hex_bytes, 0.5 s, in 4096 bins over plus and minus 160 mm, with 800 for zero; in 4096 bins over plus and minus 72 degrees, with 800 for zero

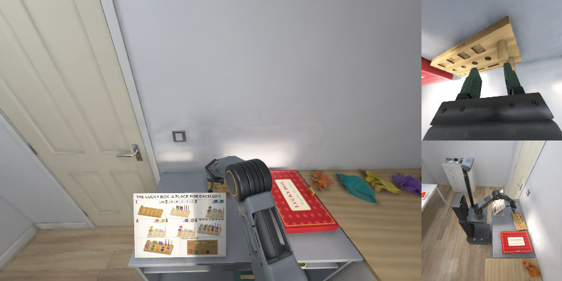R 40 661 592, 13 92 38, -98 6 18, 45. Base. Camera 808, 0 53 85, 100 0 0

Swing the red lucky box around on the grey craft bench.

7D51E989595C7CD96C55D800800800
